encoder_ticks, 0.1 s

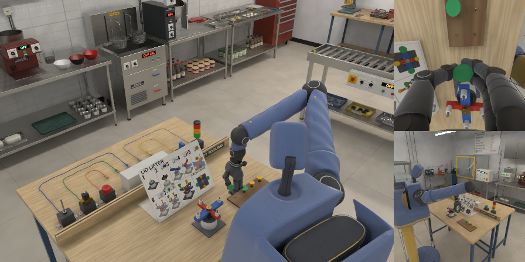R joints 116 43 -119 136 -70 -2 -4, 571 -199 144, 14 0 -99, -99 -6 -14, 3, tips 0 -11 175, 15 12 177, -15 15 177. Torso joints 729. Base. Camera -508 672 1372, 72 -44 -53, -53 -85 -1
3365,2537,699,3600,1257,2020,2004,3,0,-11,175,15,12,177,-15,15,177,729,0,0,2048

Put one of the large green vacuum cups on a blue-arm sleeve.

3385,2488,727,3597,1262,2090,2044,0,0,-1,170,15,6,175,-15,3,173,729,0,0,2048
